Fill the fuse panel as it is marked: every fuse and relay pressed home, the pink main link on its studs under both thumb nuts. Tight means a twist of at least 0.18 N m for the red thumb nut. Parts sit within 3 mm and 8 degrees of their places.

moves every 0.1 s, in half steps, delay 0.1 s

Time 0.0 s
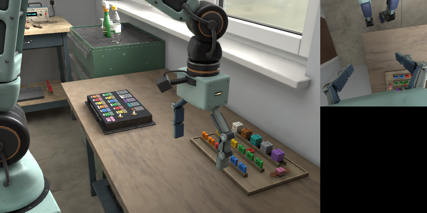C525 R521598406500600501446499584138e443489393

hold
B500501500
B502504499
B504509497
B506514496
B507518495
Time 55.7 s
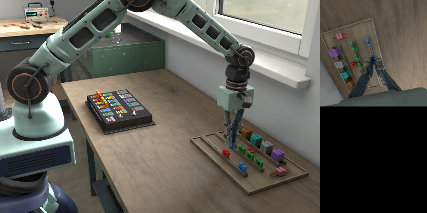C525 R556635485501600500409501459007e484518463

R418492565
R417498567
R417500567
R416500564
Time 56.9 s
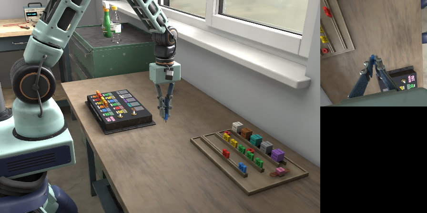C525 R502631527500600500409500458007e458500481

R417500567500500500500
R417500567
R417500567
R418500565
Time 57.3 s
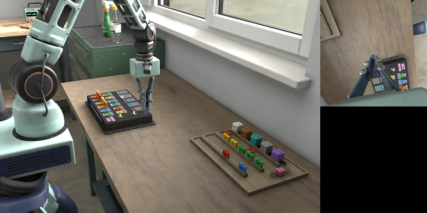C525 R484631542501600500409500459007e451499488

R415500566502500501500e466502538
R414500568e466504538
R417500567
R417502567
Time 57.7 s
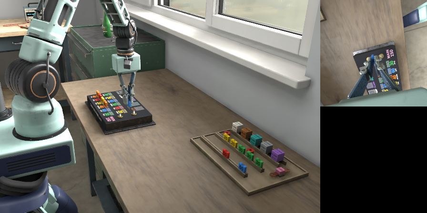C525 R465631556500600500409500459007e444500496

R421506562
R430512557
R447520543503500499500
R467530527
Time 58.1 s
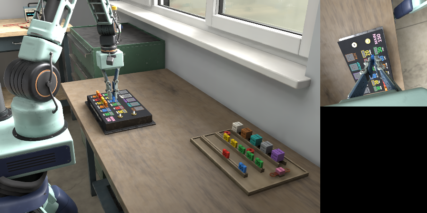C525 R447633571500600500409500459007e438504507

R484528513
R497522503
R501514498
R500508500
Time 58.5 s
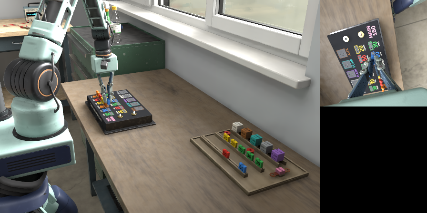C525 R444638573501600500409501459007e438507510

R500504500
hold
hold
hold
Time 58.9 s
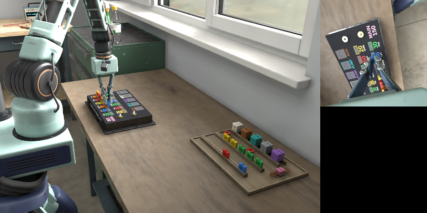C525 R444639573501600501409501459007e439507511

hold
R500506500
R500512500499500502500
R502512501
R502510501
R500510500
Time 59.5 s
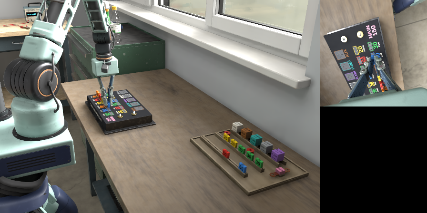C525 R444641573500600500409500459007e440508512

R500512500
hold
R500506500
hold
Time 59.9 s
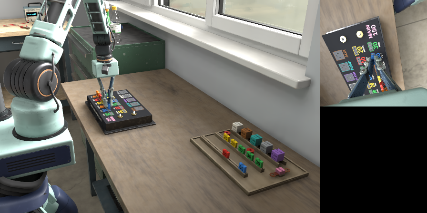C525 R444642573500600500409500459007e440509513

hold
R500518500
R500530500
R500530500
R500532500
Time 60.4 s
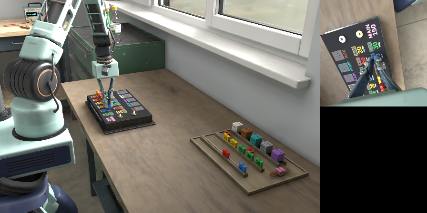C525 R444644573500600500409500459007e440509513

R500522500
R500518500
R501510498
R501500498
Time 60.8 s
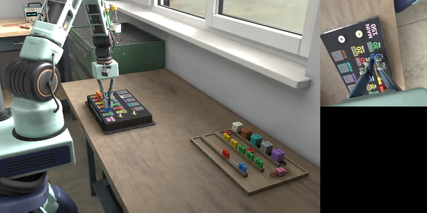C525 R444645573500600500409500459007e440510514

R501498498500500500500
hold
hold
R500498500500500500513
hold
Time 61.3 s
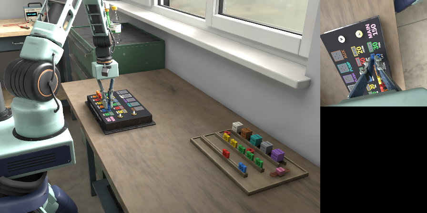C525 R444645573500600500409500459007e440510514

R500500500
hold
R500498500
R500494500
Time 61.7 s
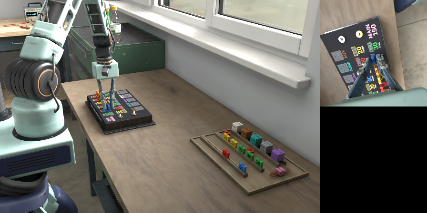C525 R444644573500600500409500459021e440510514

R500484500
R500470500
R514466493
R538474477
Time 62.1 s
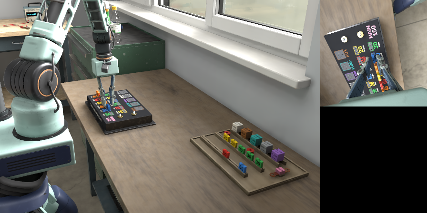C525 R445639572500600500409500458021e439507510

R565486460
R581494452
R590498447
R591500445
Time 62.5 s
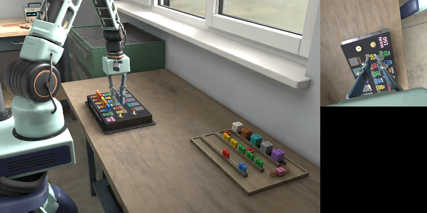C525 R459637564500600500409500458021e444505505

R591500445
R593500444
R593500446498500499500
R590500447
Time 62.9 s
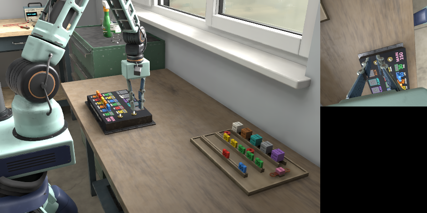C525 R479637552500600500409500458021e452504497

R591502445
R591500445
R591500445
R590500447500500500500
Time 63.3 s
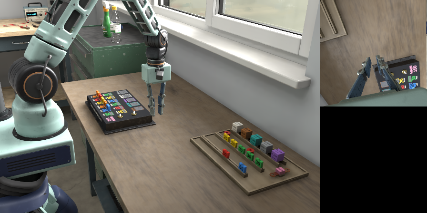C525 R501637539500600500409500458021e462506489

R590500447
R590500447
R593500446
R591500445
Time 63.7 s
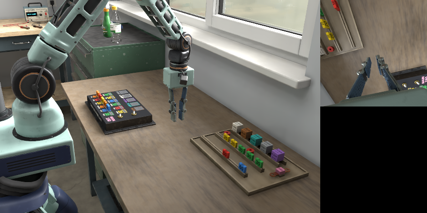C525 R521637528500600500409500458021e471510483

R591500445
R590500447498500499500
R593502446
R593502446
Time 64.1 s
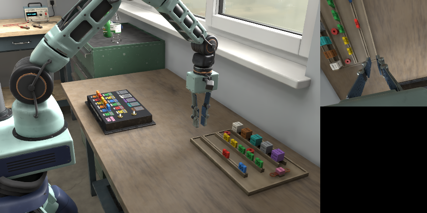C525 R541637516499600500409499458021e480517477

R591500445
R590500447
R587504450
R584510451
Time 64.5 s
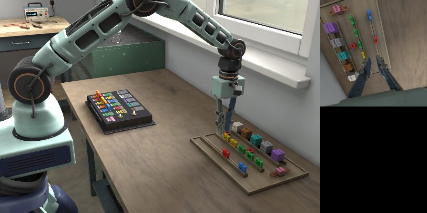C525 R561637504499600500409499458021e490527472

R567516461
R543526475
R521526487
R508520497
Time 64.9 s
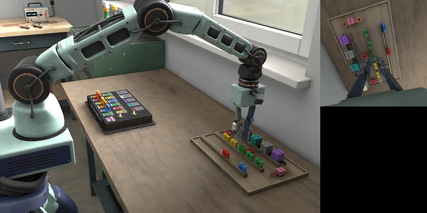C525 R571641498499600500409499458021e495536470

R502510501
hold
hold
R500498500
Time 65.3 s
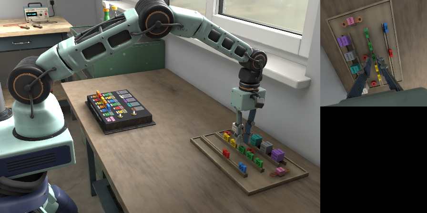C525 R571643498500600500409500458021e496537470

hold
R500506500
R500516500
R500526500
R500528500
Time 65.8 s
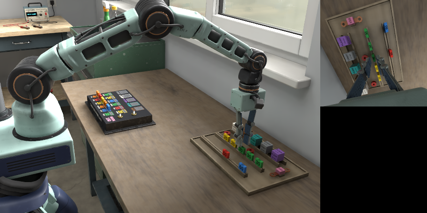C525 R571645498500600500409500458021e496538471

R500522500
R500514500
R500506500
R500502500
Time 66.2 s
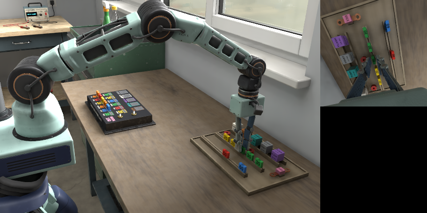C525 R571650498500600500409500459021e497541471

hold
R500500500500500500479
hold
hold
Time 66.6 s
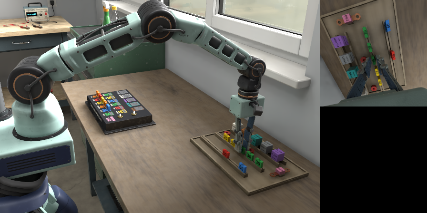C525 R571650498500600500409500459018e497540471

hold
hold
hold
hold
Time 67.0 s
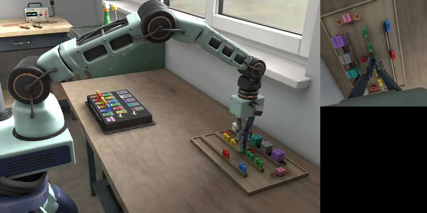C525 R571650498500600500409500459008e497540471

hold
R500490500
R500478500
R500460500
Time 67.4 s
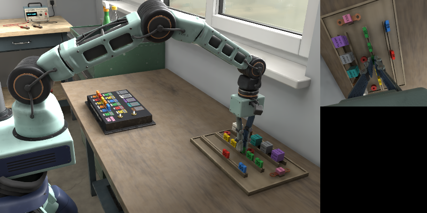C525 R571648498500600500409500459007e497540471

R494446504
R472434514
R447432527
R424452539
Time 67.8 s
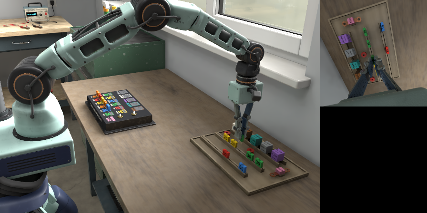C525 R567636500501600500409501458007e493533470

R412476547
R404492550
R404496550
R404500550
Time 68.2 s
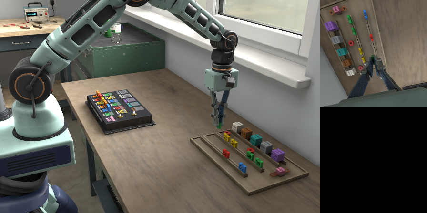C525 R546631512501600500409500458007e480515474

R404500550
R404500550
R406500551
R406500551
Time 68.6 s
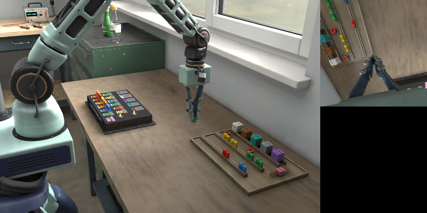C525 R527631521500600499409500458007e472509478

R404500550
R405500549
R407500549
R406500551
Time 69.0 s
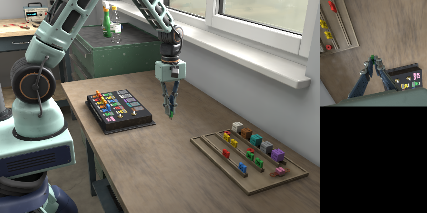C525 R504631533500600499409500458007e461503484

R405500553
R404500552
R404500550
R406500551
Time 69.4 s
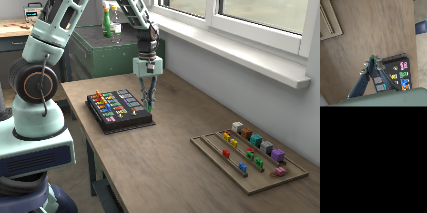C525 R486631543500600499409500458007e455501488

R406500551
R406500551
R404500550
R410504546e467502532
